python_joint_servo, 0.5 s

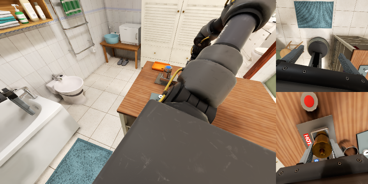R joints 19 128 -83 98 -29 29 -106, 87 -757 90, 0 0 -100, -10 99 0, 50. L joints 151 -6 -135 100 -26 51 -158, 457 10 285, 0 0 -100, 0 -100 0, 110. Torso joints 706. Base. Head -59 46. Camera 92 -69 543, 36 -60 -72, -86 -52 0
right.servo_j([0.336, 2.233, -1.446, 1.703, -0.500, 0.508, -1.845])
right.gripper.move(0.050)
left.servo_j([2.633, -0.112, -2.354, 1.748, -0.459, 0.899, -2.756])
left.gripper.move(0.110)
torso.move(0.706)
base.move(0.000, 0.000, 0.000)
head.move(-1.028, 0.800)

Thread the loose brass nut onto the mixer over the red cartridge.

right.servo_j([0.541, 2.205, -1.416, 1.677, -0.754, 0.459, -0.821])
right.gripper.move(0.040)
left.servo_j([2.634, -0.113, -2.354, 1.745, -0.459, 0.902, -2.757])
torso.move(0.705)
